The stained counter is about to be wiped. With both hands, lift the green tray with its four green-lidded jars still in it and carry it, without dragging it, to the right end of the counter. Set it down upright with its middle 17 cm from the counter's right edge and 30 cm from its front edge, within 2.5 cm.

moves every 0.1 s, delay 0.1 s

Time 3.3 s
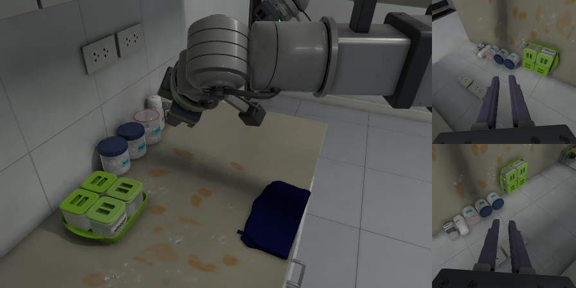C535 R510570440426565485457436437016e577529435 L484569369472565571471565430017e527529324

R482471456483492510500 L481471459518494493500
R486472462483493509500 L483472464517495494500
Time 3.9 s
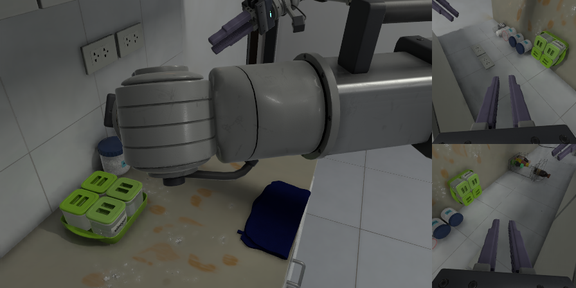C535 R500556418420543458476414455016e572529431 L474556349470543585487587452017e518529301

L499496498
hold
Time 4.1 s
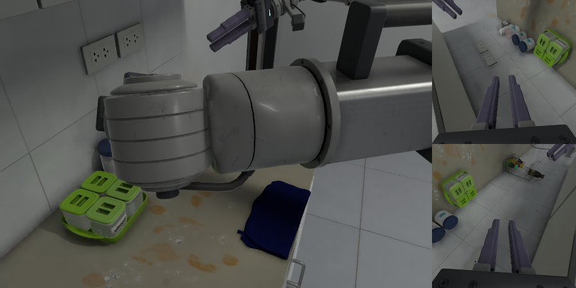C535 R500555416420541456478412458016e571529431 L473554347470540586488588454017e517529299

hold
hold
hold
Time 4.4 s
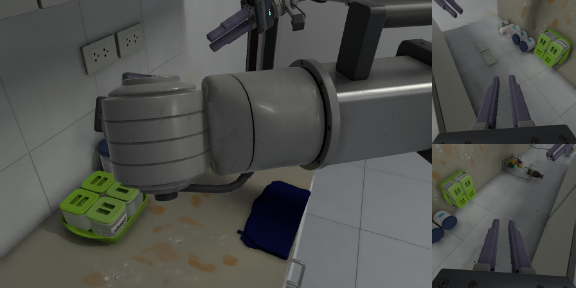C535 R500554416420541456478412458016e571529431 L473554347470540586488588455017e517529299

L502498501
L502498502
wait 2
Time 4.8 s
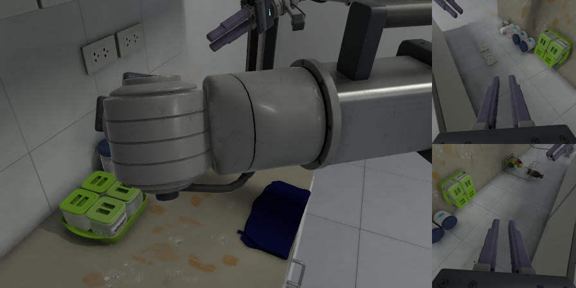C535 R500554416420541456478412458016e571529431 L473554347470540586488588455017e517529299

hold
R501499500
R501500500 L501500500
R501504500e499505500 L501504500e500505500
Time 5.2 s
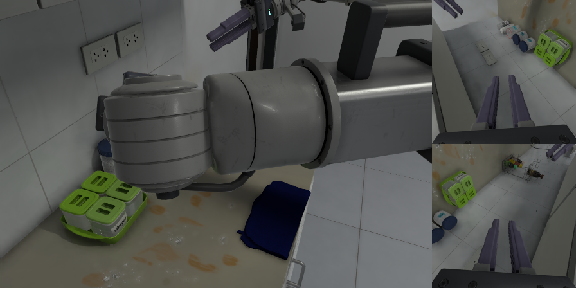C535 R500555416420541456478412458016e571529431 L473554347470540586488588455017e517529299

R501508501e499510501 L501508500e500510500
R501513501e500515501 L501513501e500515500
